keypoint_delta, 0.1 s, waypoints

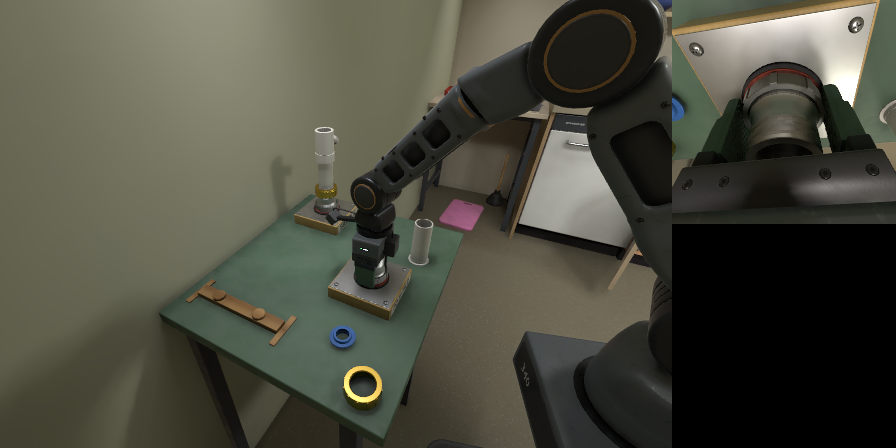R 70 458 521, 1 100 1, 44 -1 90, 66. Camera 513, -1 55 84, 100 1 0

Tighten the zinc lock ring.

R500500501547499477453500520
